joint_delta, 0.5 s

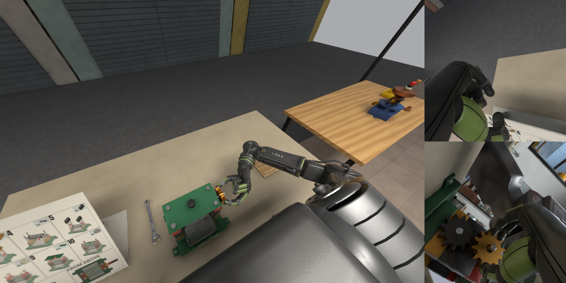R joints 10 55 -33 98 -44 99 -17, 256 -169 925, 2 100 -2, -100 1 -10, 39, tips 15 17 124, 23 72 125, 7 71 125, -10 43 56, -22 41 51. L joints 117 71 -90 125 -106 103 -99, 412 334 1159, 0 0 -100, -83 -56 0, 14, tips 17 -26 106, 17 -68 107, 6 -43 74, -10 -40 66, -21 -39 59. Torso joints 454. Base. Head -28 47. Camera 92 -37 1423, 60 -32 -73, -47 -88 0

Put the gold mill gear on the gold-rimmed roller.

R503491495509494488510486t503535490i499483496m499482493r500499500l501500500 Lt500500500i499500501m500500500r500500500l500500500 B500500500
